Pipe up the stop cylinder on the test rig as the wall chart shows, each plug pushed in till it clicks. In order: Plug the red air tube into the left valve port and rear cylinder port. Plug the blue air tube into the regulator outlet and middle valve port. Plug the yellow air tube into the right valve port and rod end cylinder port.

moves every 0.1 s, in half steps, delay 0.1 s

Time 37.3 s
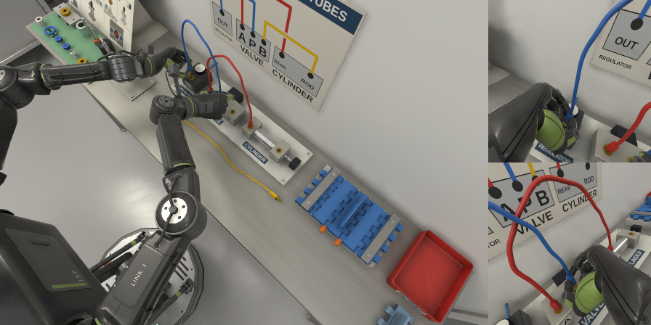C568 R480677379517562577598498480002t518534607i519557607m507545562r490544556l478542550e467640274 L455676403575566497494502400002t519467607i519443608m507455563r490457556l478458551e344643359

R501512497 L498510501505500502500t499489494i502510494
R500510496503500496500 L499510498
R500506496496500500500 L499508498502500499500
R498506497489500504500 L500504496
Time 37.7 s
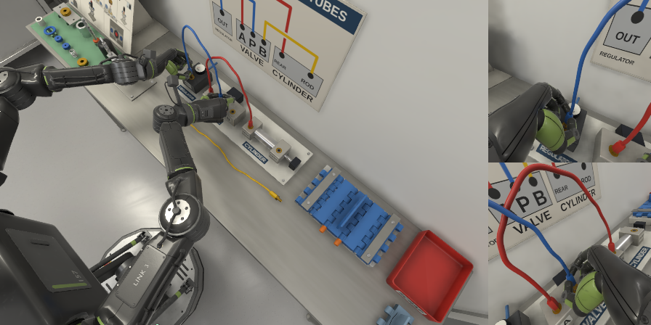C568 R481680379520556580598494481002t518534607i519557607m507545562r490544556l478542550e468643274 L455679404575567499494506400002t519466607i518443608m507455563r490457556l478458551e344645359

R498504497486500503500 L500504496
R496504497488500502500t501510495m500500501r500499500 L501504497
R497502499492500502500t501513493i503487491 L501504497t500487493i502512493
R499502498497500502500t501515492i503485490 Lt501484491i503514491
